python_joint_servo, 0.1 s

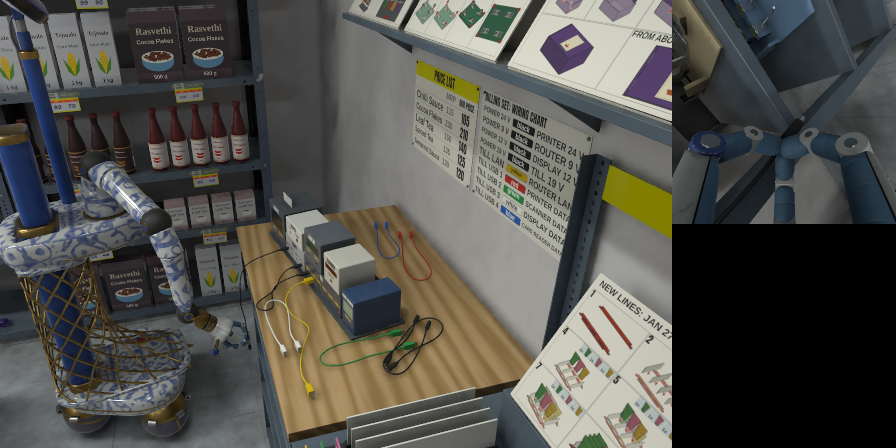R joints 65 105 -1 65 120 44 72, 414 -415 530, 73 -17 -66, -14 91 -38, 1, tips 0 -10 133, 5 2 132, -8 5 134. Torso joints 568. Base. Camera 60 -1916 1790, 38 80 -46, 90 -44 -2
arm.servo_j([1.130, 1.825, -0.017, 1.136, 2.088, 0.762, 1.256])
arm.gripper.move(0.001)
arm.move_thumb(0.000, -0.010, 0.133)
arm.move_index(0.005, 0.002, 0.132)
arm.move_middle(-0.008, 0.005, 0.134)
torso.move(0.568)
base.move(0.000, 0.000, 0.000)

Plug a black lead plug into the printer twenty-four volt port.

arm.servo_j([1.148, 1.775, -0.025, 1.221, 2.097, 0.790, 1.209])
arm.gripper.move(0.000)
arm.move_thumb(0.000, 0.000, 0.126)
arm.move_index(-0.006, -0.004, 0.123)
arm.move_middle(0.007, -0.004, 0.122)
